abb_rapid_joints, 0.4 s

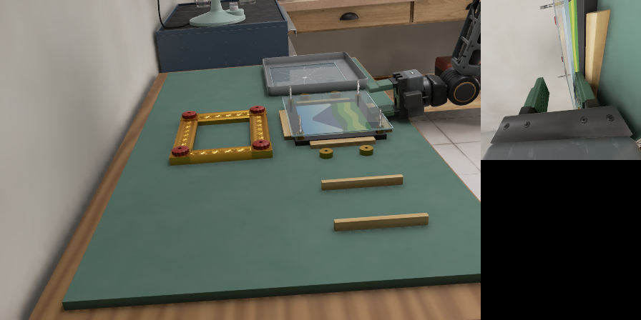R joints 5 34 131 -23 -71 -85, 563 27 62, 95 29 -9, -9 -4 -100, 47. Torso joints 431. Base. Camera 500 1164 448, 30 -86 -42, -95 -29 -8
MoveAbsJ [4.9,33.6,131.5,-23.2,-70.9,-84.7], vmax, fine, tool0;
g_MoveTo 46.9;
Set_torso [430.7];
Set_base [0.0,0.0,0.0];

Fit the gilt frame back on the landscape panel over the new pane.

MoveAbsJ [6.0,29.2,137.0,-22.8,-69.2,-84.8], vmax, fine, tool0;
